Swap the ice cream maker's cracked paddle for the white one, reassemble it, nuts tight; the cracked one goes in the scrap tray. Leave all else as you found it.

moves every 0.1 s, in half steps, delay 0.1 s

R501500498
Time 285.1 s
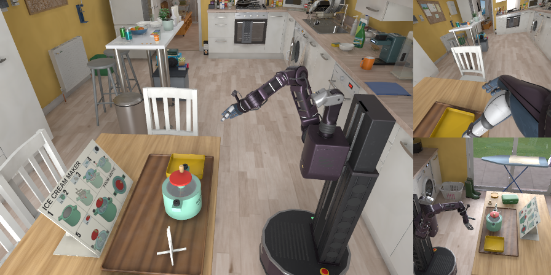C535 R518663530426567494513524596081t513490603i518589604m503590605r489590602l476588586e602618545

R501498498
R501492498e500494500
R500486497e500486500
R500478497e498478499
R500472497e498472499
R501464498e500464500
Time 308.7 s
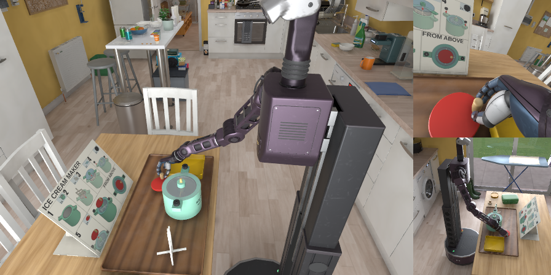C535 R440727499471590468422497562028t512519604i521559606m505559605r491536548l482535544e525653482

R501472496r500499503l501499504
R503450497r501498503l500500503
R505432497503502500500r501499503
R515420492505504497500i499500500
R529416485508506491500r500500502l501499502
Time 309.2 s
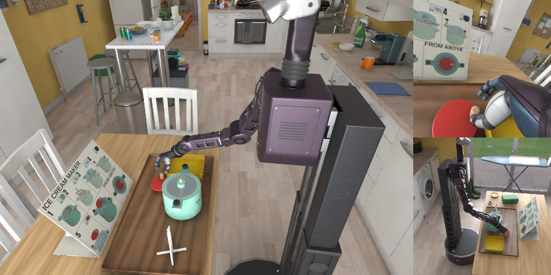C535 R441716499472591470422497563036t512515604i520564605m505564605r492533554l481534548e532655483

R546420479513510485500
R563430472517514480500
R575436464521518476500
R580442460522520474500
R571452466518516476500
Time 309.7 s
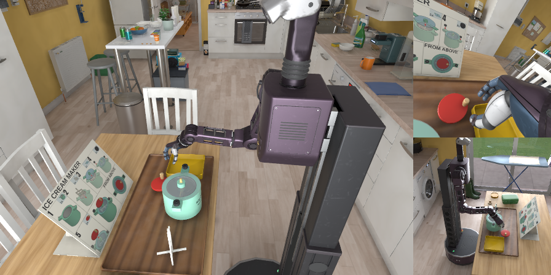C535 R455698494483597485430499571036t512515604i520564605m505564605r492534555l482533550e546660479

R549466473514512483500e512516458
R531476479510508488500e488530380
R530486480509506486500e476528339
R534496479507506485500e483514368
R528510482507506488500e501504440
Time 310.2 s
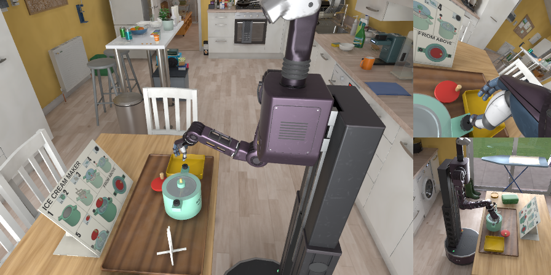C535 R467691489495600496437500578036t512515604i520564605m505564605r492534555l482533550e548666458

R522522490506504492500
R512526495504502495500
R504522495
R500512494
hold
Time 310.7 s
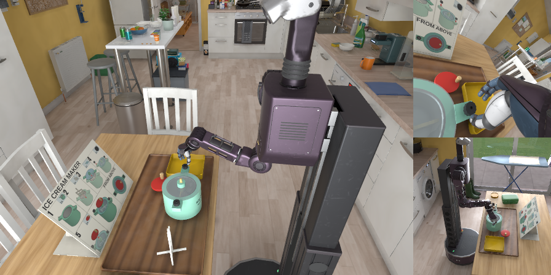C535 R471695487500600500439500579036t512515604i520564605m505564605r492534555l482533550e549666450

hold
hold
hold
hold
hold
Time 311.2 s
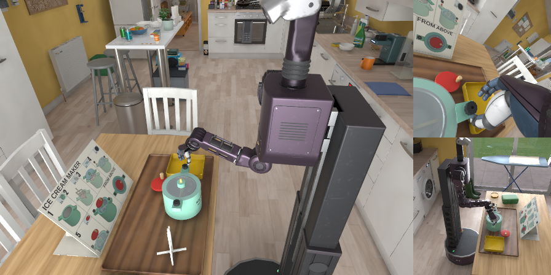C535 R471696487500600500439500579036t512515604i520564605m505564605r492534555l482533550e550666450

hold
R498508499501514498500e493500502
R498518499501530498500e486498501
R497524497501540498500e478498489
R498526496500540500500e474496472
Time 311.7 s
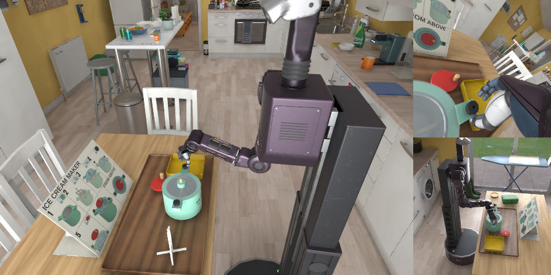C535 R471698487500600500450500587036t512515604i520564605m505564605r492534555l482533550e548666450

R498524496500528500500e481496479
R500522497e494498498
R500514500e502500507
Re502502504
R501502498500500500500
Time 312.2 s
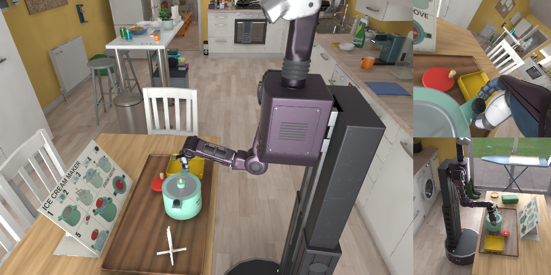C535 R471703487500600500465500594036t512515604i520564605m505564605r492534555l482533550e545666448

hold
hold
hold
hold
Rt500505500i500495500m501495500e504500508
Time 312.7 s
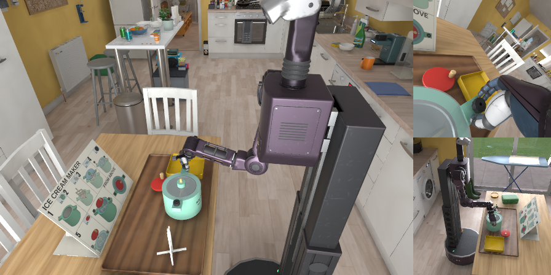C535 R471703487500600500465500594036t512515604i520564605m505564605r492534555l482533550e545666448

R500498497
Ri500495500m500495500e506500515
R500498497500498500500t500504500i500495500m500495500
Ri500495500m500495500
R500500497500498500500t500503500i501500500m500495500
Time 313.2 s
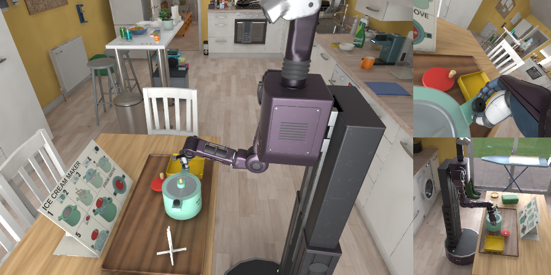C535 R471703487500600500464500593024t512521604i520558606m505557605r492534555l482533550e546666450

Rt501500500i500499500m500499500
R501500496500494500500t501505499i499496499m500497499l500500499
R501500496500478500500t501511497i499493498m500494497r500500498l500500498
R500500497500454500500t501512497i499492498m499493497
R501500498500422500500t501512497i499492498m499492497r500500497l501500498
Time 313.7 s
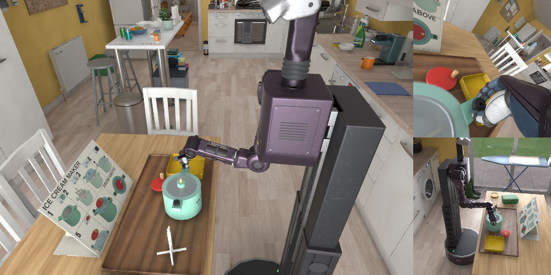C535 R471703487501600500455500589021t513523604i520556605m506556605r492534554l482533549e547666451

R501498498499396502500l501500498e567486619
R501498498499380502500t500512497r500500498
R500498497499376502500r500500498l500500498
R500498497500376500500r500500498l500500498
R500498497498376499500
